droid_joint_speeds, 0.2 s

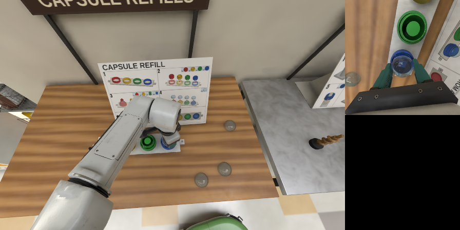R joints -78 74 113 104 -68 -72 44, 684 148 55, 0 0 -100, 97 23 0, 55. Torso joints 547. Base. Head -15 62. Camera 505 178 609, 45 -12 -88, -26 -97 0

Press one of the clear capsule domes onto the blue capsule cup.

[-0.01, 0.02, -0.02, 0.03, -0.02, -0.03, -0.01, 0.53, 0.001, 0.000, 0.000, 0.00, 0.00, 0.00]
